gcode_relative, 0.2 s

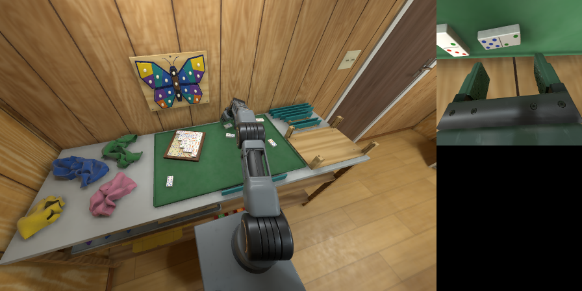R 762 -135 65, 47 13 -87, -26 96 0, 71. Base. Camera 15 144 689, 64 -19 -75, -28 -96 0

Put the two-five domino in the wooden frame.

G91 G1 X1.4 Y-5.3 Z-2.9 A0.2 B-0.1 C-0.9 S70.7
